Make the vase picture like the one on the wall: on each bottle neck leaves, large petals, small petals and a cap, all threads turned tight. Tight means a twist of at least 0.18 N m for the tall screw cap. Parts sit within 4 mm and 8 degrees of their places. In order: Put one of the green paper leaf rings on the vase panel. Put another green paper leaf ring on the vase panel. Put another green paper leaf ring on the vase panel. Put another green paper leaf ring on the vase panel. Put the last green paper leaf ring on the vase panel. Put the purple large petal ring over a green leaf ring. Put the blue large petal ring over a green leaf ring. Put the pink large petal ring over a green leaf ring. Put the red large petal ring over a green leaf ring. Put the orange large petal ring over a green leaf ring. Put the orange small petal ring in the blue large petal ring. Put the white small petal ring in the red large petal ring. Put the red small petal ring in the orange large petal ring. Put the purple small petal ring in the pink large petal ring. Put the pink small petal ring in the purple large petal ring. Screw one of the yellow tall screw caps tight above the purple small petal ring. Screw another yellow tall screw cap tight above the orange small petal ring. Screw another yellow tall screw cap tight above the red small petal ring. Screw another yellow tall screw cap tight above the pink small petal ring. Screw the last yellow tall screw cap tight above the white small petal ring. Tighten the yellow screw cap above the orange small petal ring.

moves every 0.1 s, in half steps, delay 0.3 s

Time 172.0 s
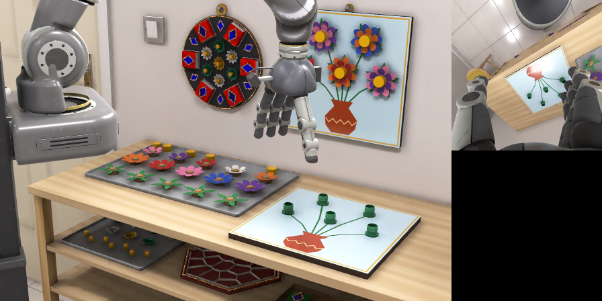C519 R535610584500600500462500592152t500408676i530590678m500590678r470590678e461475581

hold
Ri500503499r500503499
Ri500513494r500513494
Ri500520490r500520490
Ri500527483r500527483
Ri500521485r500521485
Ri500514489r500514489
Ri500507494r500507494
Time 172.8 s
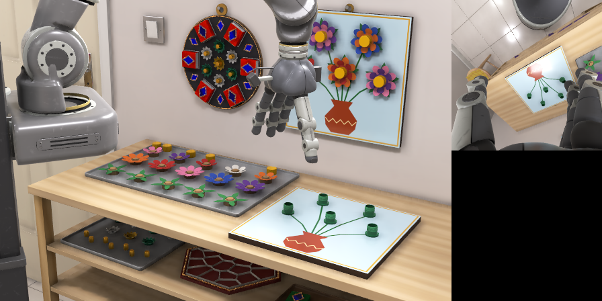C519 R535610584500600500462500592152t500408676i530606671m500590678r470606671e461475581

hold
hold
B501500506
B505500520
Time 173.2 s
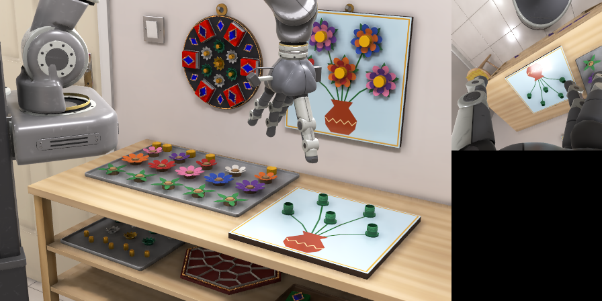C519 R535610584500600500462500592152t500407676i530624658m500590678r470624658e461475581

B508500534
R501500504 B509500536
B506500525
B503500513
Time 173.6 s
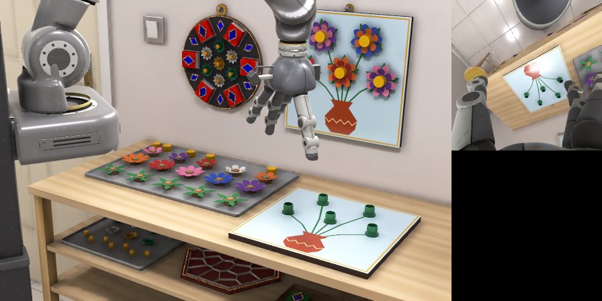C519 R536610589500600500458500591152t500407676i530625657m500590678r470624657e461475582

R499500496 B502500515
B504500531
B507500548
R498500506 B508500558
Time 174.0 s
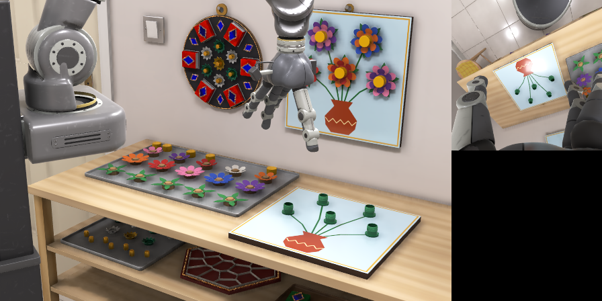C519 R536610600500600500452500588152t500407676i530625657m500590678r470625657e462475588

B508500562
B508501561
B508500553
R502500501 B506500540
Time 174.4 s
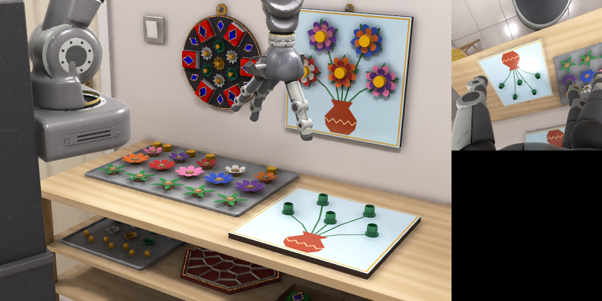C519 R531610621500600500439500579152t500407676i530625657m500590678r470625657e461475597

B503500524
hold
R501498496
R501500496
